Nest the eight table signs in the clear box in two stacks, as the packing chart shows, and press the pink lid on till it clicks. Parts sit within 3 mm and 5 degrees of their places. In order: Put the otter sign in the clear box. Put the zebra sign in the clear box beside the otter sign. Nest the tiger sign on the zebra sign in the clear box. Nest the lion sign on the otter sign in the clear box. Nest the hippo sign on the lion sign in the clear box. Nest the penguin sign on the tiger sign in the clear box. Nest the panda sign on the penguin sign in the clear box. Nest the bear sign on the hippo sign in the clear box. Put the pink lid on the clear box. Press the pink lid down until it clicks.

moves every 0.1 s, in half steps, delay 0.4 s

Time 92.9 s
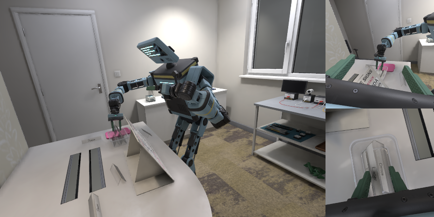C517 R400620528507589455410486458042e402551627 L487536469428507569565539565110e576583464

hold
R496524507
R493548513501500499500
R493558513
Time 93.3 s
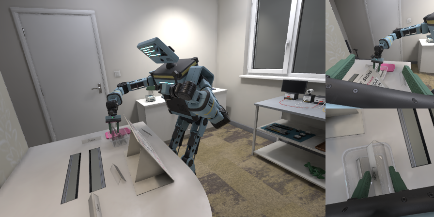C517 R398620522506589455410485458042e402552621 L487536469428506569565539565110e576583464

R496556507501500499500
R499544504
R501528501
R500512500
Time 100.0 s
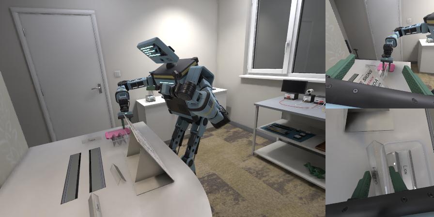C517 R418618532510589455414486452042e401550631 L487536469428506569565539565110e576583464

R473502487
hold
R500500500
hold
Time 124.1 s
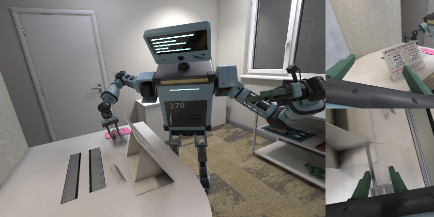C517 R409615496531589466410515458042e417525576 L582536394400506503505539592110e651583449

R499500496 B496499502
R499500496500502500500 B496499503
R500500494 B495500503
R500500494 B495500503
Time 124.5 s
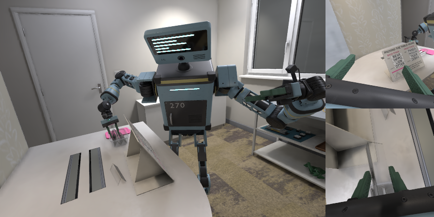C517 R409615496530589466410515458042e416525576 L583536396400506502505539592110e652583451

R499500496 B495499503
R497500494500502500500 B494499503
R497500494 B494499504
R499500496500502500500 B494499504
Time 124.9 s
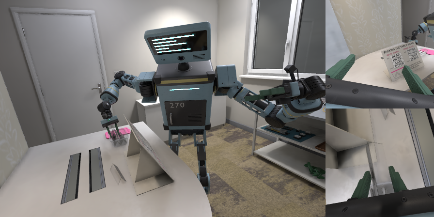C517 R409615496530589466410515459042e415525576 L584536398400506501504539592110e652583454

R500500494 B493499504
R499500493500502500500 B493499504
R497500494 B493499505
R497500494500502500500 B492499505
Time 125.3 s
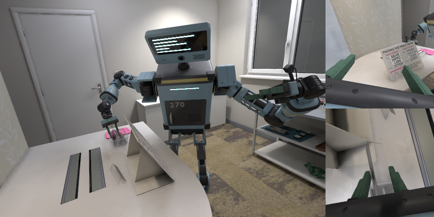C517 R409615496531589466410515458042e414525577 L585536401400506500503539592110e653583458

R499500493 B492499505
R499498493500502500500 B492499505
R497500491 B491499505
R497500491500502500500 B491499505
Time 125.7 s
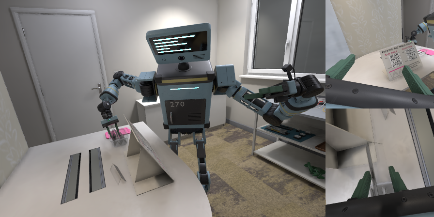C517 R409615496531589466410515458042e412525577 L587536405400506499502539592110e654583463

R497500491500504500500 B491498506
R497500491e496506496 B490498506
R497500491500502500500e496508496 B490499506
R497500491 B490499506
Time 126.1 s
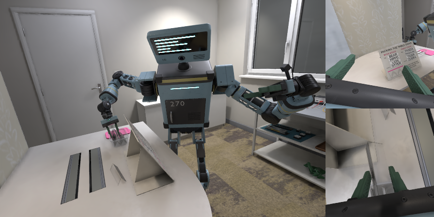C517 R409615496531589466410515458042e410525578 L588536409400506498500539592110e655583468

R499498490500502500500 B490499506
R497500489500504500500 B489498506
R497500489 B489498507
R497500491500502500500 B489498507
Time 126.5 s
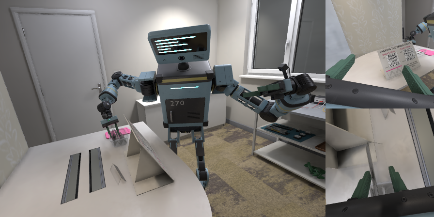C517 R409615496531589466410515458042e408526579 L590536415400506496499539592110e656583475

R499500490500502500500 B489499507
R497500489500504500500 B488499507
R497500489 B488498507
R496500490500504500500 B488498507
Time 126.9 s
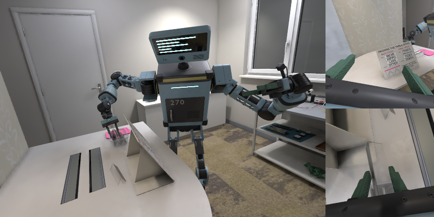C517 R409615496531589466410515458042e406526580 L593536421400506494497539592110e656583482

R495500489 B488498508
R497500486500502500500 B487498508
R499500487500504500500 B487498508
R496500490 B487498508
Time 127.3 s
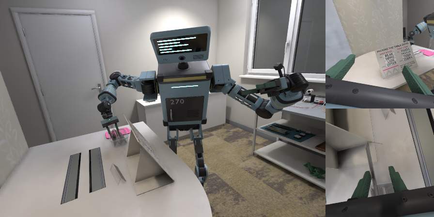C517 R409615496531589466410515458042e403526580 L595536427401506492495539592110e657583490

R495500489499504501500 B487498508
R496500487 B486498508
R499498487500502500500 B486498508
R499498487500504500500 B486498509
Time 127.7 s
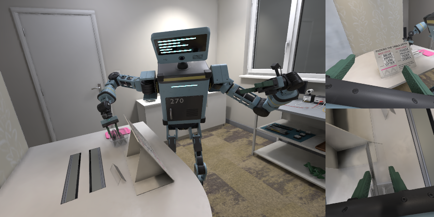C517 R409615496531589466410515459042e400527581 L597536434401506489493539592110e658583498

R496500487500504500500 B486498509
R495500486500504500500e496508493 B486498509
R496500487500504500500 B485498509
R497500486500504500500 B485498509
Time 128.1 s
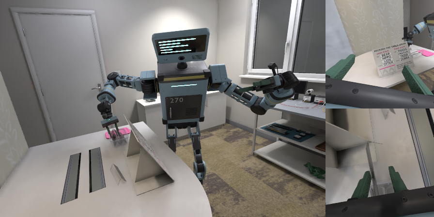C517 R409615497530589466410515458042e398527582 L599536442401506487490539591110e659583508

R497500486500504500500 B485498509
R495500486500504500500 B485498509
R495500486 B485498509
R497500486500504500500 B485498509
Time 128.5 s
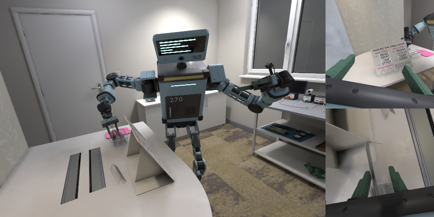C517 R409615496530589466410515459042e395528582 L601536450402506484488539591110e659583517

R497500486 B484498510
R496500487500504500500 B484498510
R496500487500504500500 B484498510
R496500484500504500500 B484497510
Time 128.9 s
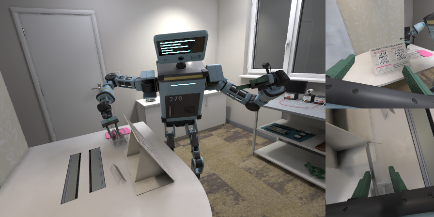C517 R409615496530589466410515458042e392528583 L603536459402506481485539591110e659583528

R496500484500504500500 B484497510
R495500486500504500500 B484498510
R496500484500504500500 B483498510
R497500483500504500500 B483498510
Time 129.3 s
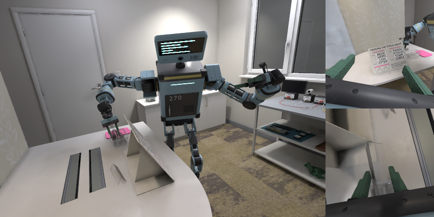C517 R409615497530589466410515459042e390529583 L605536468403506478482539590110e659583538

R496500484500504500500 B483498510
R493500484499504501500 B483497510
R496500484499504501500 B483497510
R496500484500504500500 B483498510
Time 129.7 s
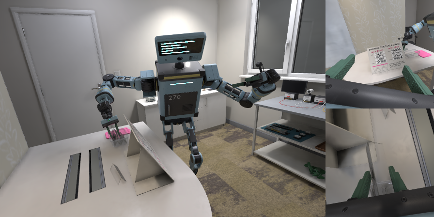C517 R409615496531589466410515458042e387529583 L607536477403506475480539590110e658583550

R496500484500504500500 B483498510
R496498484500506500500 B483497511
R496500484 B483497511
R495502483500504500500e497510491 B483498510
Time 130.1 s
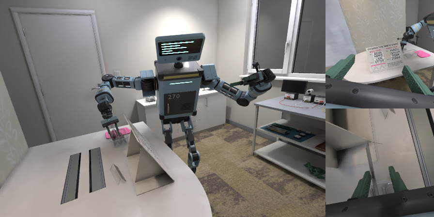C517 R409615497530589466410514458042e384530583 L608536487404506472477539589110e657583561

R496500484500504500500 B483498510
R496498484500504500500 B483497511
R496500484500504500500 B483497511
R495502483500504500500 B482498511
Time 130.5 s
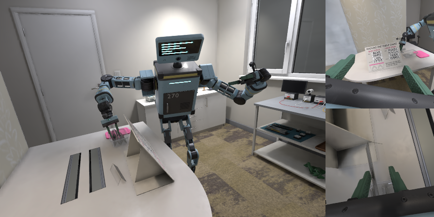C517 R409615497530589466410515458042e382530583 L609536497405506469474539588110e656583573

R495500483500506500500 B482498510
R496498484 B483497510
R496500484500504500500 B483497511
R495500483500504500500 B482497511
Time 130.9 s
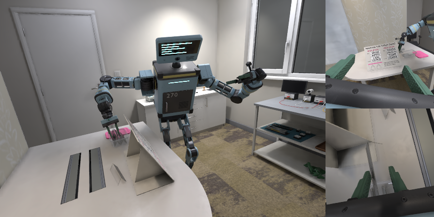C517 R409615497531589466410515458042e380532583 L610536507406506466471539587110e654583584

R495500483500504500500 B482498511
R496498484500504500500 B483498510
R496500484500506500500 B483498511
R495502483 B483497511
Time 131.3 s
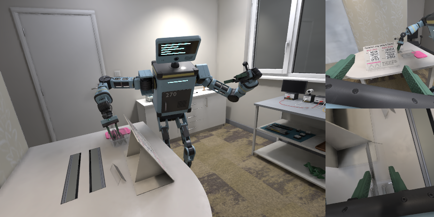C517 R409615497531589466410515459042e378533583 L610536518407506463468539586110e652583596

R496500484500504500500 B482497511
R496498484500504500500 B482497510
R496498484499504501500 B483498510
R496500484499504501500 B483498510
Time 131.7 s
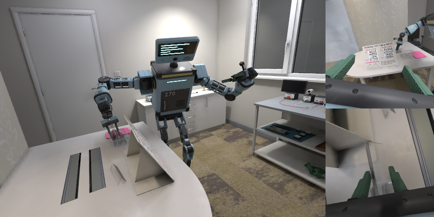C517 R409615497531589466410515459042e376533583 L611536528409506460465539585110e649583608

R497502483500504500500 B483498511
R495500483500506500500 B483497511
R493500484 B483497510
R495500486500504500500 B483497510
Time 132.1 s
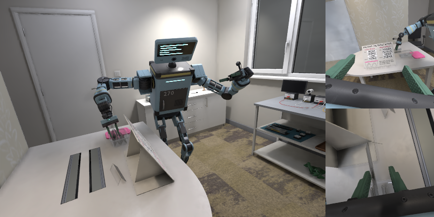C517 R409615497530589466410515459042e374534584 L610536539410506457463539584110e646583619

R496500484500504500500 B483498511
R496500484500504500500 B483498511
R496500484500504500500 B483498510
R496500484500504500500 B483497510
